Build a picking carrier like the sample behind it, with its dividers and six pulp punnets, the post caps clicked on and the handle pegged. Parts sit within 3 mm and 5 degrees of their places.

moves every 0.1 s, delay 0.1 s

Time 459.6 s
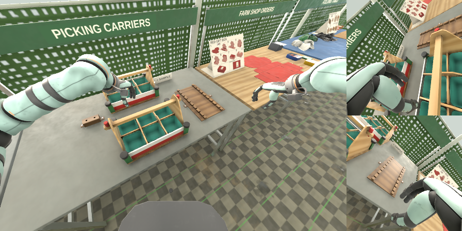C548 R591584344500600500465500594035t513516604i518563605m504563606e630526256 L451585346501600501480501402040t512487605i518434606m503434606e384560279 E500542

L451499478499505500500
L451499478499504500500
L451499478499504500500
L453499478500505500500
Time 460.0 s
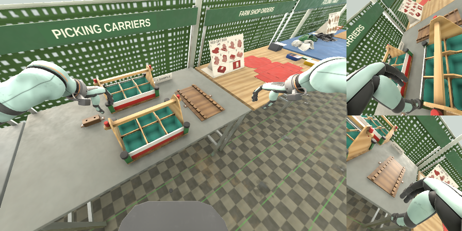C548 R591584344500600500465500594035t513516604i518563605m504563606e630526257 L429585336501600500473500404041t512487604i518434606m503434606e371552257 E500542

L456499480500504501500e490472456
L467498485500503501500
L479499490499502500500
L490500495499501500500
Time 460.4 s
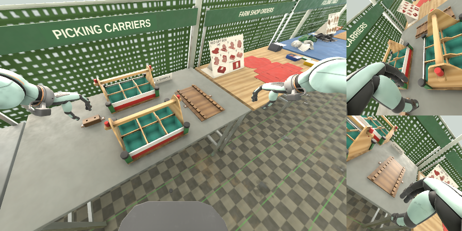C548 R591584344500600500465500594035t513516604i518563605m504563606e630526257 L413585329500600501467501406041t512487604i518434606m503434606e369541242 E500542

L497499498
hold
hold
hold
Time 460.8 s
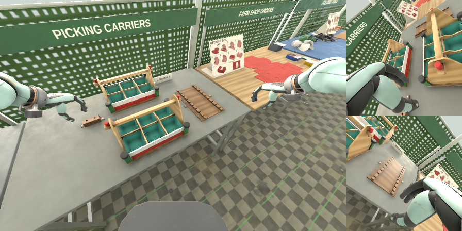C548 R591584344500600500465500594035t513516604i518563605m504563606e630526257 L411585328500600500467500406041t512487604i518434606m503434606e369540241 E500542

hold
L501499498
L501499498
hold
hold
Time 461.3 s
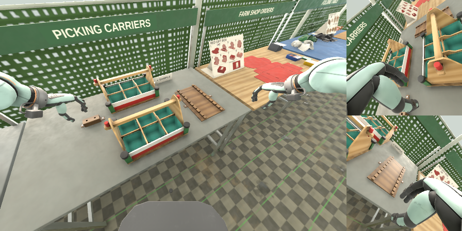C548 R591584344500600500465500594035t513516604i518563605m504563606e630526257 L411585328500600500467500406041t512487604i518434606m503434606e369540241 E500542

hold
hold
hold
hold
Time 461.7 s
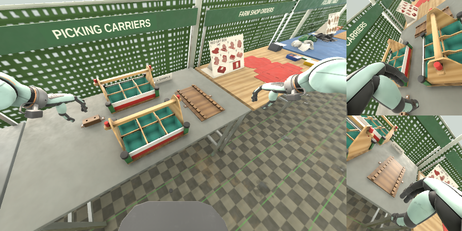C548 R591584344500600500465500594035t513516604i518563605m504563606e630526257 L411585328500600500467500406041t512487604i518434606m503434606e369540241 E500542

hold
hold
hold
hold
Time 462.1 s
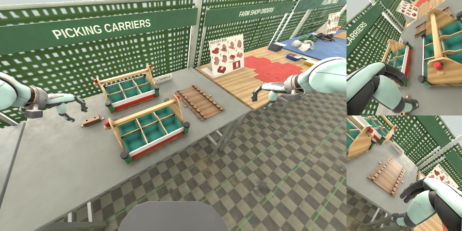C548 R591584344500600500465500594035t513516604i518563605m504563606e630526257 L411585328500600500467500406041t512487604i518434606m503434606e369540241 E500542

done
